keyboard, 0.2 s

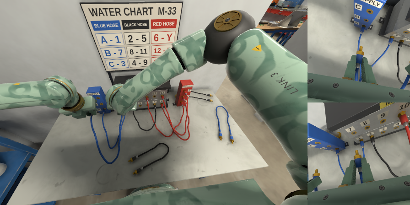R -155 398 324, -28 82 50, 96 25 12, 14. L -293 392 283, -8 94 33, 97 0 24, 14. Base. Camera 579, 0 75 67, 100 0 0

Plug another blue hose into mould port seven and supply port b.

R> a10 f23 w5 i1 j1 x14 L> a11 f29 w24 i9 e4 j1 x14
